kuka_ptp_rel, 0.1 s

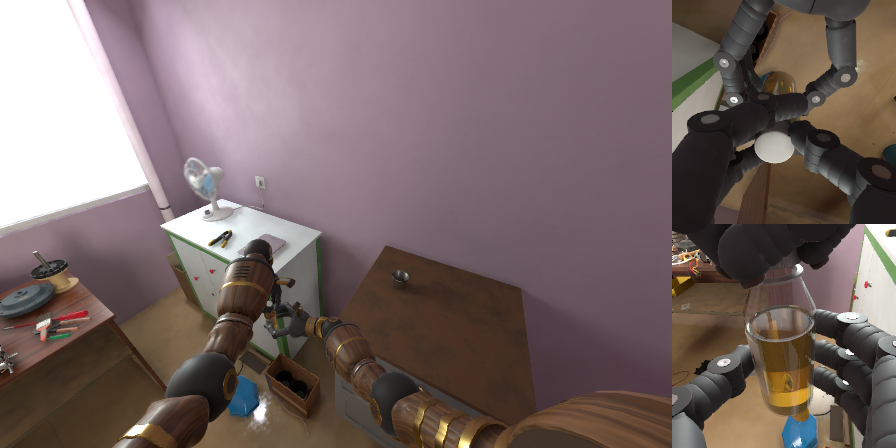R joints 34 -9 29 91 -49 -26, 707 62 49, 52 84 -17, 85 -53 0, 35, tips 0 -27 144, 23 25 147, 0 26 146, -23 26 146. L joints 53 -16 41 -10 -95 -11, 701 59 127, 1 0 -100, -92 40 -1, 17, tips 0 12 143, 23 5 141, 0 -22 146, -23 -18 146. Torso joints 922. Head -15 32. Camera 138 -23 777, 82 -22 -52, -26 -97 0

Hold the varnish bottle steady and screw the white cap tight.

R: PTP_REL {A1 0.27, A2 -0.02, A3 -0.49, A4 0.19, A5 0.00, A6 -0.28}
R: GRIP(20.3)
L: PTP_REL {A1 -0.50, A2 0.22, A3 0.98, A4 0.05, A5 -0.32, A6 -11.11}
L: GRIP(2.0)
